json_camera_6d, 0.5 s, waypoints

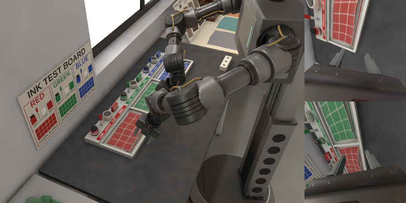R 41 4 1462, -35 60 71, 84 54 -4, 60. L -44 160 1285, -35 60 72, 84 54 -4, 60. Base. Camera 1075, 0 -76 -65
{"right": {"position": [0.041, 0.004, 1.462], "rotation": [0.410, -0.586, 0.699, 0.841, 0.540, -0.040], "gripper": 0.060}, "left": {"position": [-0.044, 0.160, 1.285], "rotation": [0.416, -0.588, 0.694, 0.840, 0.541, -0.045], "gripper": 0.060}, "base": [0.000, 0.000, 0.000]}

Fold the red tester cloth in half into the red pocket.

{"right": {"position": [0.105, -0.062, 1.479], "rotation": [0.414, -0.591, 0.692, 0.879, 0.458, -0.134], "gripper": 0.080}, "left": {"position": [0.011, 0.158, 1.229], "rotation": [0.416, -0.589, 0.692, 0.879, 0.455, -0.142], "gripper": 0.080}, "base": [0.000, 0.000, 0.000]}
